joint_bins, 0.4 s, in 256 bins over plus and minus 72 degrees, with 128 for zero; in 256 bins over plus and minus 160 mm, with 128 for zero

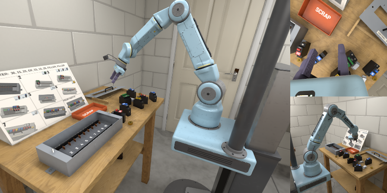R joints 12 27 14 107 25 27 99, 619 45 1097, 43 31 -85, 70 -71 10, 50. Torso joints 595. Camera 104 747 1325, 35 -86 -37, -91 -40 6

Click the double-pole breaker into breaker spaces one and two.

142 141 131 122 112 149 97 177 128
